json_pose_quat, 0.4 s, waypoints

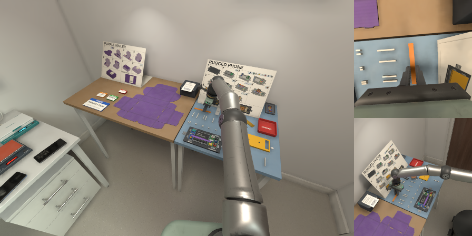R 789 20 17, 6 19 -98, 95 -32 0, 12. Base. Camera 14 156 691, 71 5 -70, 7 -100 0
{"arm": {"position": [0.789, 0.020, 0.017], "rotation": [0.060, -0.809, -0.579, -0.082], "gripper": 0.012}, "base": [0.000, 0.000, 0.000]}

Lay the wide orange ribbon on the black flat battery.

{"arm": {"position": [0.789, 0.020, 0.029], "gripper": 0.010}}
